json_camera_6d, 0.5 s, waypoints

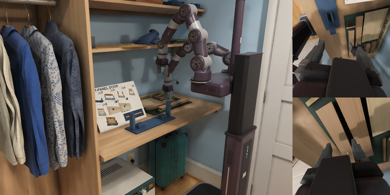R 188 12 1945, 6 95 30, -43 -24 87, 59. L 116 -170 1656, 2 89 46, -38 -42 83, 94. Base. Camera 1514, -1 -96 -28
{"right": {"position": [0.188, 0.012, 1.945], "rotation": [-0.900, 0.183, -0.395, -0.431, -0.243, 0.869], "gripper": 0.059}, "left": {"position": [0.116, -0.170, 1.656], "rotation": [-0.925, 0.195, -0.325, -0.378, -0.419, 0.825], "gripper": 0.094}, "base": [0.000, 0.000, 0.000]}

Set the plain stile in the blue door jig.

{"right": {"position": [0.177, -0.025, 2.009], "rotation": [-0.728, 0.200, -0.656, -0.686, -0.191, 0.702], "gripper": 0.059}, "left": {"position": [0.118, -0.170, 1.656], "rotation": [-0.925, 0.194, -0.325, -0.378, -0.418, 0.826], "gripper": 0.094}, "base": [0.001, 0.000, 0.000]}
